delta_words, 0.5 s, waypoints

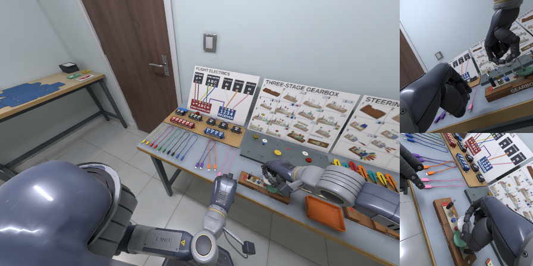R 269 500 245, -3 100 3, -23 -4 97, 0, tips 17 37 106, 21 53 108, 7 45 63, -10 43 56, -22 42 51. L 130 502 234, 39 65 66, -19 75 -63, 0, tips 21 -44 80, 18 -48 125, 6 -43 74, -10 -40 66, -22 -38 60. Base. Camera 572, 0 70 71, 100 0 0

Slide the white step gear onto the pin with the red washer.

R down 1t504509495i500491494m500500500r500500499l500500500 L right 0t501499501i499499501m500500501r500500500l500500501 B500500500
